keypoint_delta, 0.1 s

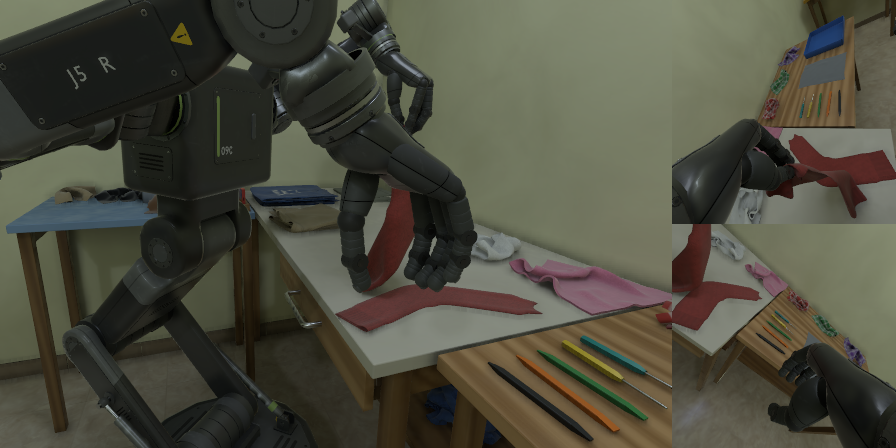R 52 127 312, 0 100 0, 91 0 40, 40, tips 15 20 124, 21 74 125, 4 74 126, -13 75 122, -28 77 109. L 130 9 728, 0 100 0, -87 0 50, 0, tips 13 -38 125, 21 -52 126, 5 -52 126, -13 -47 122, -28 -49 110. Base. Camera 1139, 1 26 96, 100 -4 0

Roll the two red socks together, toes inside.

R500500500496499499504499502t500500501i500501500m501501500r500500500l500500500 L491488485499500499501500503t506463482i498521490m500510495r500500500l500500500 B500500500
